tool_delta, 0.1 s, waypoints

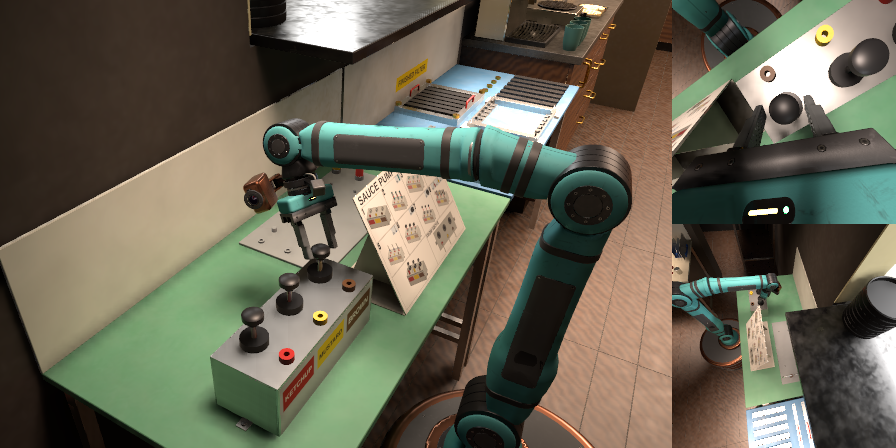R -14 666 937, 29 90 -34, -76 0 -65, 53. Base. Camera 1666, 2 54 84, 100 -3 0

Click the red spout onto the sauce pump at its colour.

R500500487500499500500 B500500500
